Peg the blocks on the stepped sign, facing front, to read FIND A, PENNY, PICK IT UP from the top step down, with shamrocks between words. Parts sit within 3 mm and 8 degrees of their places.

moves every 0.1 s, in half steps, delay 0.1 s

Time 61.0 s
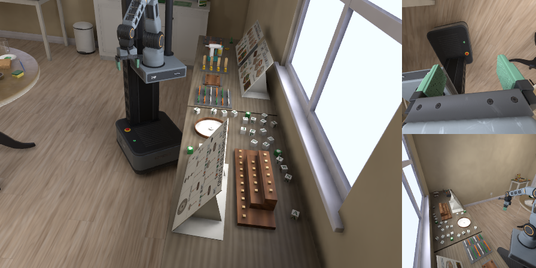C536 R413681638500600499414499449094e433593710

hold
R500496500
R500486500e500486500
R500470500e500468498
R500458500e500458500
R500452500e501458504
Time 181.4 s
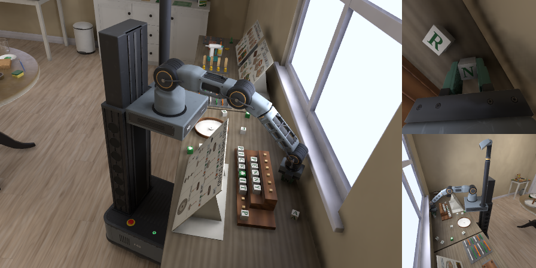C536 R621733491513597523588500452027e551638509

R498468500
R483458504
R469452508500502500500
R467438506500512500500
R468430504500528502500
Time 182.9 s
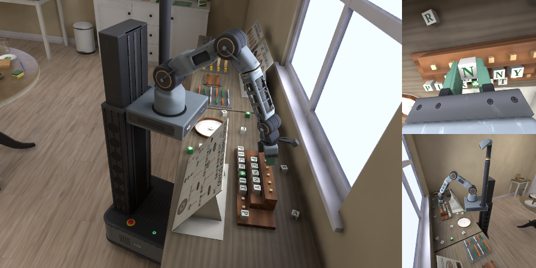C536 R591703485526597498493500400027e533589511

hold
hold
R500514500
R499528502
R500530502
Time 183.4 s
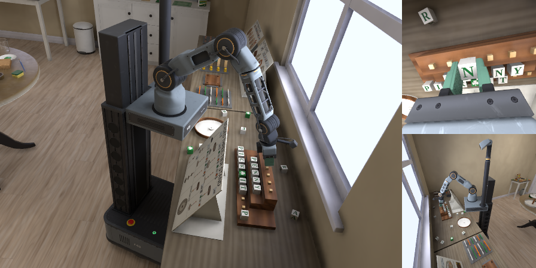C536 R590704485526597498492500400027e533590511

R500524500
R500520500
R500518500
R500510500
hold
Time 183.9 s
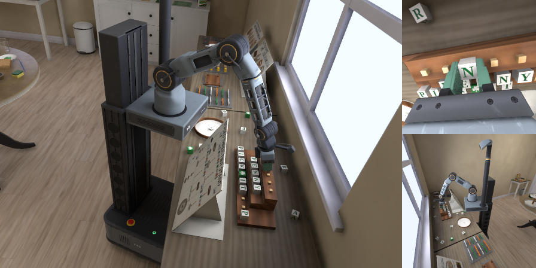C536 R590712486526597498493500400027e536594510

R500504500
hold
R500504500500500500510
R500502500500500500506
hold
hold
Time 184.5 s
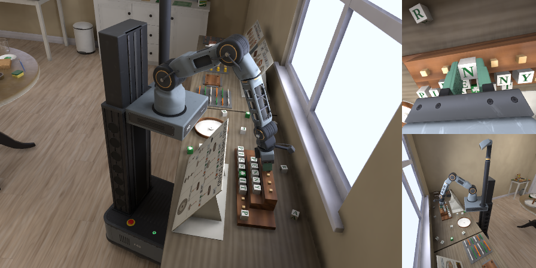C536 R590712486526596498492500400031e536594510

hold
hold
hold
hold
R500472500
R499448502500500500511
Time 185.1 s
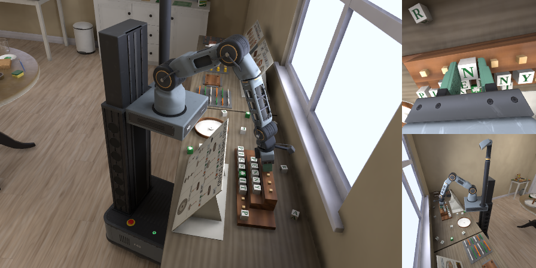C536 R590712486526596498492500400033e536594510

R497454519500502502500
R497476540500506502500
R495486565500516502500
R492490584501526504500
R491494580501534506500
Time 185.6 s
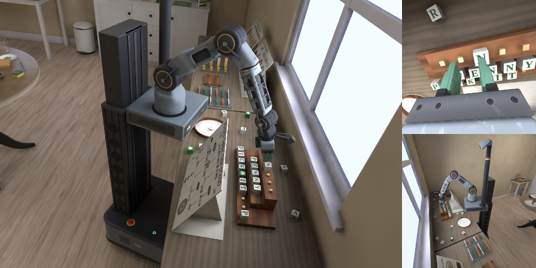C536 R589703494525597497486500401039e532586517

R492498570501538506500
R492498566501540506500
R491500570504544507500
R489506581504550507500
R489510591504556507500
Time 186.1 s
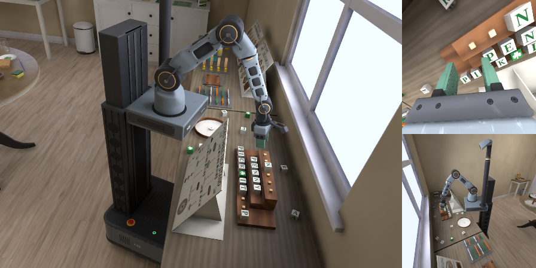C536 R587702515517598491452500412044e533583529

R488516604508562508500
R487524614510570508500
R486532619510574506500
R484540619510576506500
R486546619511576503500
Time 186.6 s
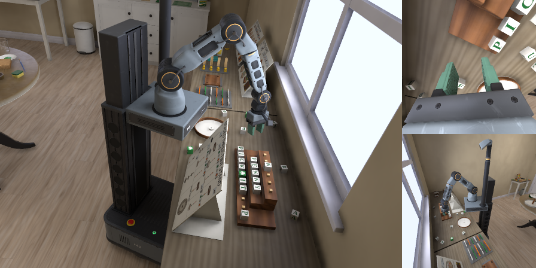C536 R584707544504599491410500455044e537586546

R487550616513572501500
R490552610510558500500
R491550597508540500500
R494542569506522499500
R497530540504510499500
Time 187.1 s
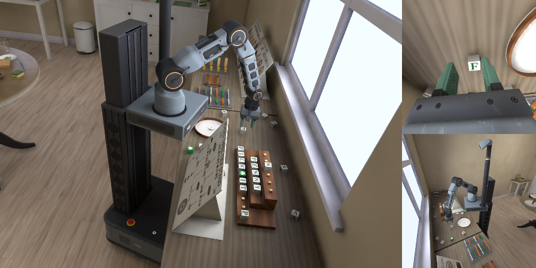C536 R581721575499600498401500512044e542598563

R500516516
hold
hold
hold
R498526500
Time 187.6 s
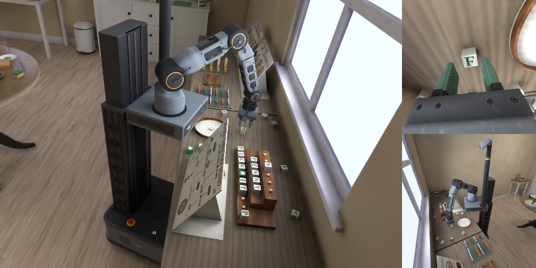C536 R581725580500600500401500516044e543601566

R496548501500502500475
R498542500
R500522500
R500508500
hold
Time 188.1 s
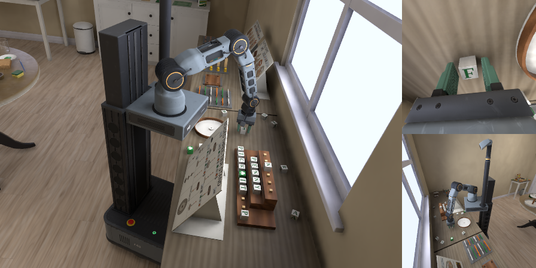C536 R580733580500600500401500517043e546608567

hold
hold
hold
hold
R502486491
R505470478500494500500
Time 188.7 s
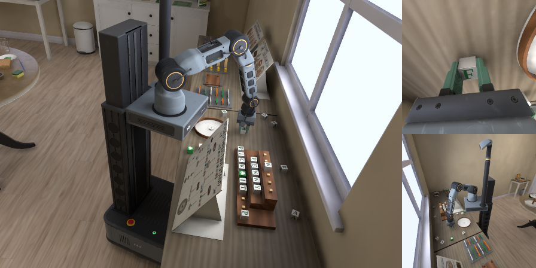C536 R580733581500600500401500517027e546608567

R509458446500478500500
R514454414500458500500
R517456401500440500500
R517460401500426500500
R517462401500420500500
